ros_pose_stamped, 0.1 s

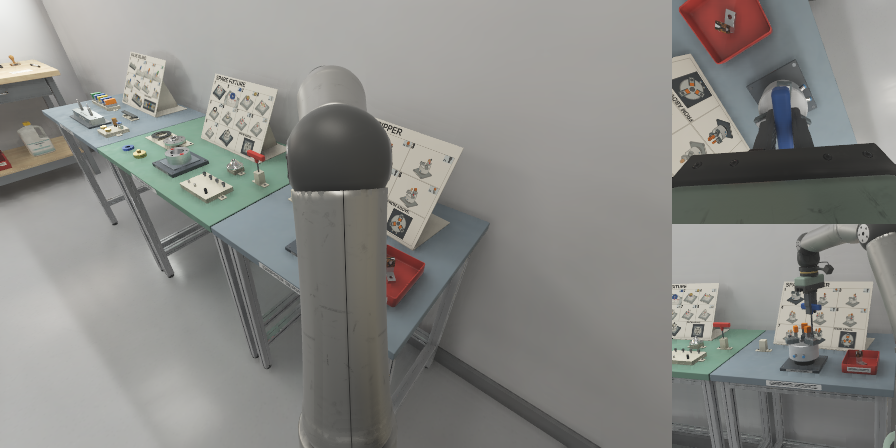R 413 -382 220, 0 1 -100, 37 93 1, 17. Camera -12 84 607, 51 -60 -61, -76 -65 0
pose: {position: {x: 0.4129, y: -0.3820, z: 0.2202}, orientation: {x: -0.190, y: -0.982, z: -0.003, w: 0.002}}
gripper: {position: 0.0172}

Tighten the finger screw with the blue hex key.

pose: {position: {x: 0.4138, y: -0.3827, z: 0.2192}, orientation: {x: -0.196, y: -0.981, z: -0.001, w: -0.001}}
gripper: {position: 0.0079}
